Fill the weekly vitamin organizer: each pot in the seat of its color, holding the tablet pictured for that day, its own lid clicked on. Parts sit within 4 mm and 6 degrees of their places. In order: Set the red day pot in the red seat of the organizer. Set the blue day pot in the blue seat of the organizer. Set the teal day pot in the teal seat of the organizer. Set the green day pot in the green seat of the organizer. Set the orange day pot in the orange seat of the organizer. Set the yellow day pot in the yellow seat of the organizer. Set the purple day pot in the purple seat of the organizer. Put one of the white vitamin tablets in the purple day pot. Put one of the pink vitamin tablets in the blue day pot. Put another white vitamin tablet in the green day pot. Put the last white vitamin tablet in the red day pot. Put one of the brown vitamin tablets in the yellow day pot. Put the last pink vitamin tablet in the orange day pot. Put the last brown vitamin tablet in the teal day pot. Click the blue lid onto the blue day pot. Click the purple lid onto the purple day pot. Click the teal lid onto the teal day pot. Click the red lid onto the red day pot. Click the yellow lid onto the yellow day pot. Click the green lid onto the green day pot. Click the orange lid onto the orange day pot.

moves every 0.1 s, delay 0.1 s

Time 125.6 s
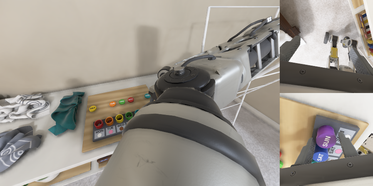C544 R520611337488599487574500433053e580516319 L397549200500600500540500592110e429491135 E434543

R500485500e504498491
R499474502e507496486
R495480516499500501500
R490494532498500502500
R487505541497500502500
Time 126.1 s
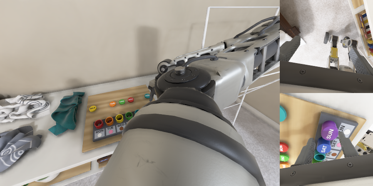C544 R517604346487598485574500433053e580516319 L397550200500600500540500592110e429491135 E434543

R487509541497500502500
R487512540498500502500
R488515538498500502500
R490515534499500502500
R492512529499500502500e484513518
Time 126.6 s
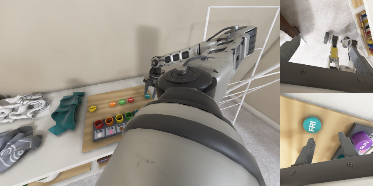C544 R511611365483597481574500433053e570523334 L397550200500600500540500592110e429491135 E434543

R495506517e492509509
hold
R500500500
hold
R500502500
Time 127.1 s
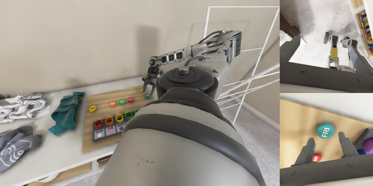C544 R510612368483597481574500433053e568526337 L397549200500600500540500592110e429491135 E434543

R500511500
R500520499
R500517500
R500509500
hold
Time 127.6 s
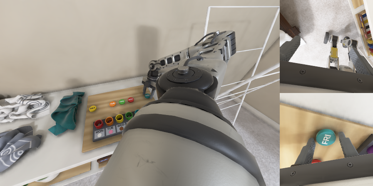C544 R510618368483597481574500433053e565527339 L397549200500600500540500592110e429491135 E434543

hold
hold
R501500500500500499475
hold
hold
hold
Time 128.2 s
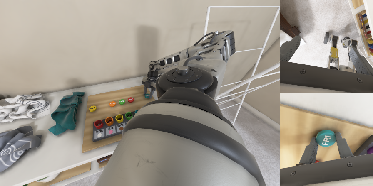C544 R510618368483597481574499433040e565527339 L397549200500600500540500592110e429491135 E434543

R498494496
R495484489
R491476478
R486474465
R482477456e514494486
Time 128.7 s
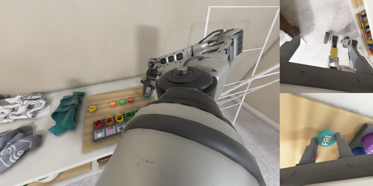C544 R506610359483597481574500433040e569523335 L397549200500600500540500592110e429491135 E434543

R481481451
R480486450
R480492449499501500500
R482500455
R486509466e493504509
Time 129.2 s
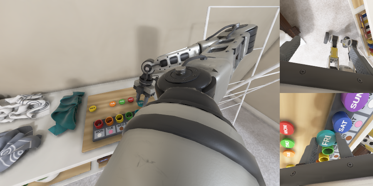C544 R496603334484597481574500433040e571521333 L397549200500600500540500592110e429491136 E434543

R492512479
R496507491500500501500
hold
hold
hold
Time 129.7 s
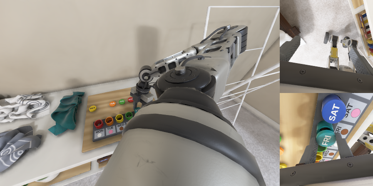C544 R494607328483597481574500432040e569522335 L397549200500600500540500592110e429491135 E434543

hold
R500500501
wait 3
R500503500
R500507500
R500509500
R500509500
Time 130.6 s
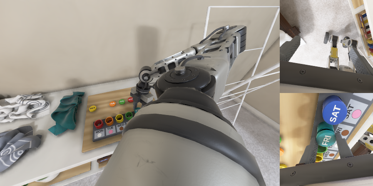C544 R494609328483597481574500432040e568523336 L397549200500600500540500592110e429491135 E434543

R501511500
R501513500
R501514501
R501513501
hold
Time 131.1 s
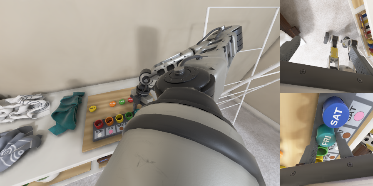C544 R494611329482596481574501432040e567523338 L397550200500600500540500592110e429491136 E434543

hold
hold
hold
hold
hold
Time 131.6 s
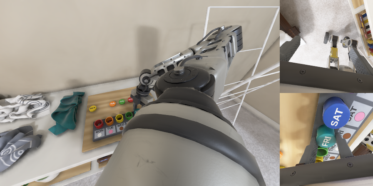C544 R494611329481597481574501432040e567523337 L397550200500600500540500592110e429491136 E434543

hold
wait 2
R501504501
R502500500
R501499500
R501499500500500499513
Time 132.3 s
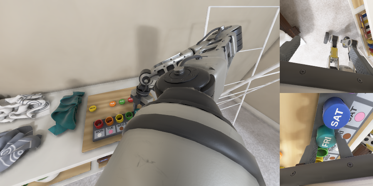C544 R494611328482597481574500432040e567523337 L397549200500600500540500592110e429491135 E434543

hold
hold
hold
R500498500
R500485500
R499474503501500500500
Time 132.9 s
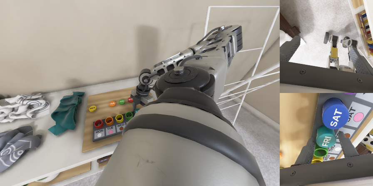C544 R494610328483597481574500433053e568522336 L397549200500600500540500592110e429491135 E434543

R493480517501500499500
R486495532502500498500
R482505539502499498500
R483510539502499498500
R484513538502500498500
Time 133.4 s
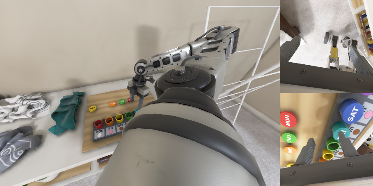C544 R488605343486598484574500433053e562525342 L397549200500600500540500592110e429491135 E434543

R485516537503500498500
R486515534503499498500
R489512528
R493506516
hold
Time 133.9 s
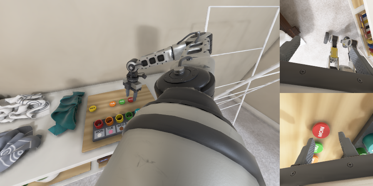C544 R481612359489598486575500434053e551529348 L397549200500600500540500592110e429491135 E434543

R500500501
hold
R500502500
R500511499
R500520499
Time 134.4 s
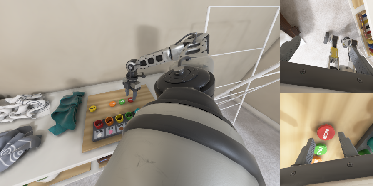C544 R481613359488598487575500434053e551530349 L397549200500600500540500592110e429491136 E434543

R500517500
R500509500
R500502500501501500500
hold
hold
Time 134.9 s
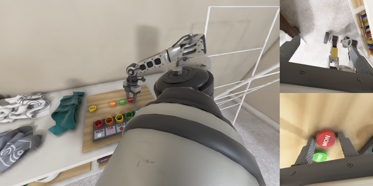C544 R481618359488599488574500433053e549531349 L397549200500600500540500592110e429491135 E434543

R500500500500500500475
hold
hold
hold
R499499500
R496490496
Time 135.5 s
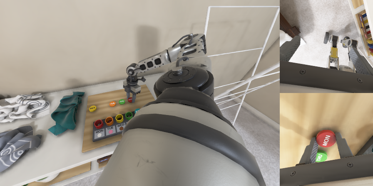C544 R481618359489599488574500433040e549530349 L397549200500600500540500592110e429491135 E434543

R491480490
R484476479
R476478470
R471484464
R469488462
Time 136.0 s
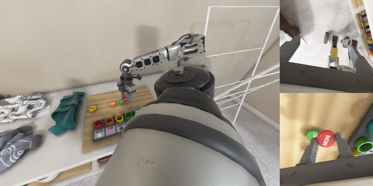C544 R470607345489599488574500433040e546531351 L397549200500600500540500592110e429491136 E434543

R469491462
R468493462e467509511
R469496461e463507510
R469498461
R469500461
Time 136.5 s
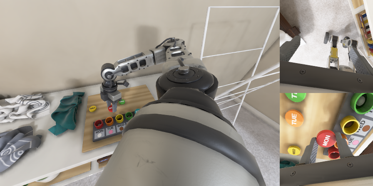C544 R455605326489599488574500433040e528536355 L397550200500600500540500592110e429491136 E434543

R469502463
R474505469499500500500
R482508477
R491506487
R497502496
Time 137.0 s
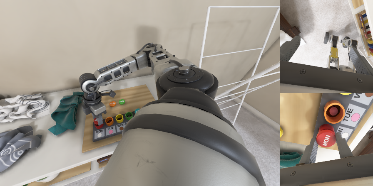C544 R443607312489599487574500433040e510541355 L397549200500600500540500592110e429491136 E434543

hold
hold
R500503500500501500500
R500506500
R500508501500501500500
R500509501
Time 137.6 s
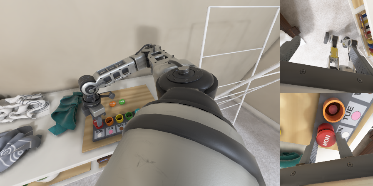C544 R443609312489599487574500432040e510542355 L397549200500600500540500592110e429491135 E434543

R500512500
R500513499
R501514500
hold
hold
